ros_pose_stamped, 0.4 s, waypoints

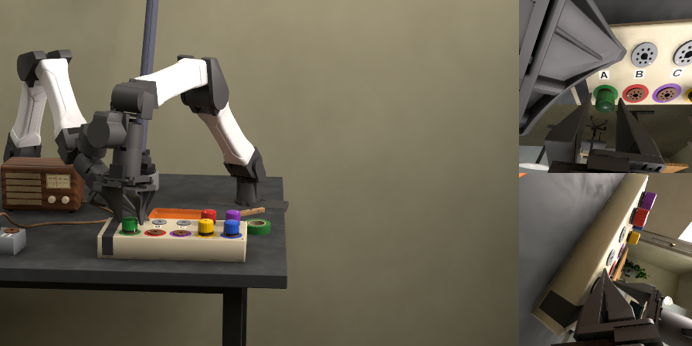R 415 136 59, 55 72 -41, -11 56 82, 0. L 485 128 76, 22 -3 -98, 12 99 0, 44. Camera 2120 641 618, -96 -15 -25, -16 99 2
right_pose: {position: {x: 0.4148, y: 0.1361, z: 0.0589}, orientation: {x: 0.088, y: 0.836, z: 0.462, w: 0.283}}
right_gripper: {position: 0.0000}
left_pose: {position: {x: 0.4849, y: 0.1279, z: 0.0762}, orientation: {x: 0.059, y: 0.992, z: -0.006, w: 0.110}}
left_gripper: {position: 0.0443}

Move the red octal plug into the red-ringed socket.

right_pose: {position: {x: 0.4149, y: 0.1362, z: 0.0590}, orientation: {x: 0.092, y: 0.839, z: 0.458, w: 0.279}}
left_pose: {position: {x: 0.4729, y: 0.1511, z: 0.0994}, orientation: {x: -0.015, y: 0.994, z: -0.006, w: 0.112}}
